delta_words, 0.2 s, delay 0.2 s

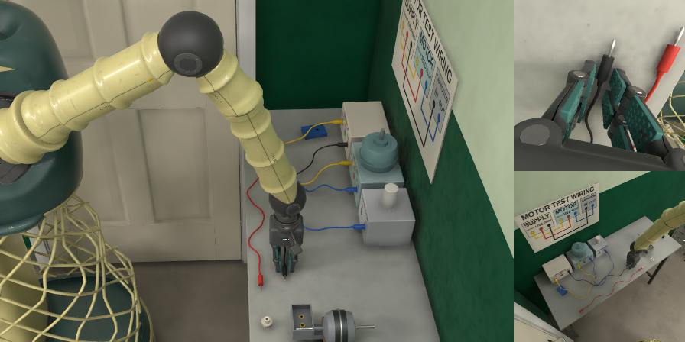R 73 1302 1043, 0 100 0, -100 0 1, 20. Camera 1323, 0 69 73, 100 0 0

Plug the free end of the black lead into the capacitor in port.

R down 1 tipaway 0 close 20
